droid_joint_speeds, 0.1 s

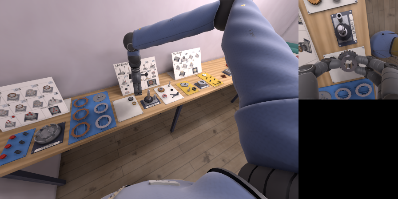R joints 112 21 -114 102 -70 18 -10, 745 -27 965, -3 1 -100, -100 0 3, 34, tips 0 -29 158, 15 27 160, -15 27 160. Torso joints 661. Camera 138 -17 1479, 70 -12 -71, -17 -99 0

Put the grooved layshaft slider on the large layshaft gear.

[0.07, 0.32, -0.03, -0.02, -0.13, 0.01, 0.16, 0.87, 0.000, 0.000, 0.000, 0.000, 0.000, 0.000, 0.000, 0.000, 0.000, 0.004]
